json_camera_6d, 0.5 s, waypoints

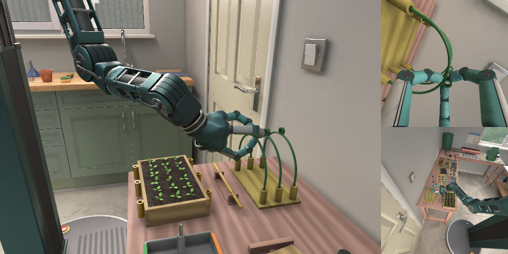R 163 22 602, 95 10 28, 19 -93 -30, 17, tips 0 -13 136, 16 9 136, -16 9 136. Camera 374, 0 -94 -35
{"arm": {"position": [0.163, 0.022, 0.602], "rotation": [-0.231, -0.344, 0.910, 0.192, -0.933, -0.304], "gripper": 0.017, "thumb": [0.000, -0.013, 0.136], "index": [0.016, 0.009, 0.136], "middle": [-0.016, 0.009, 0.136]}}

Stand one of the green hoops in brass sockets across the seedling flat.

{"arm": {"position": [0.163, 0.022, 0.602], "rotation": [-0.231, -0.344, 0.910, 0.192, -0.933, -0.304], "gripper": 0.000, "thumb": [0.000, -0.004, 0.130], "index": [0.004, 0.002, 0.128], "middle": [-0.003, 0.002, 0.128]}}
